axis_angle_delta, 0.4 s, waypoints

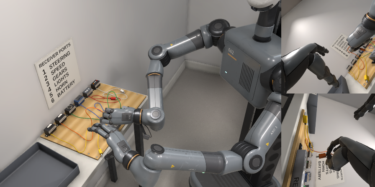R 683 -126 91, 44 -84 -31, 85 28 45, 0, tips 18 46 107, 25 56 108, 6 45 64, -14 43 56. L 741 67 151, 54 -68 -50, -3 58 -82, 96, tips 17 13 122, 29 -106 123, 6 -107 125, -18 -107 121. Camera 842 789 929, -26 -74 -62, -93 37 -5

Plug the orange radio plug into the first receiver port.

right position: -0.4 -0.7 -2.2; rotation: 0.40 -0.92 0.00 7.0; thumb: 0.1 0.4 -0.2; index: 0.0 -0.4 -0.2; middle: 0.0 0.0 0.0; ring: 0.0 0.0 0.0
left position: 0.0 0.0 0.0
